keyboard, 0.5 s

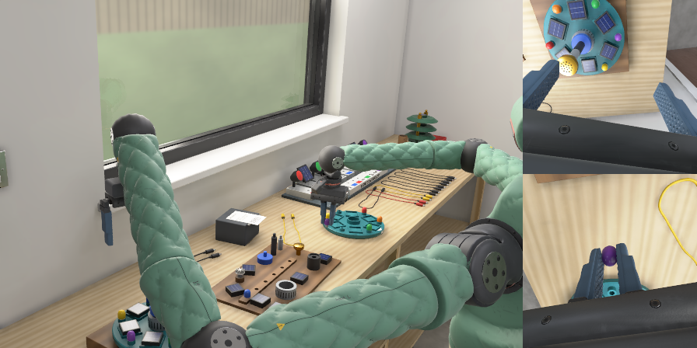R 241 710 1684, 0 100 0, -92 0 40, 16. L -242 495 1075, 0 100 0, -81 0 -59, 110. Base. Camera 804, 1 31 95, 100 -4 0

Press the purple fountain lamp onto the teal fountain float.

R> d56 f23 w80 x16
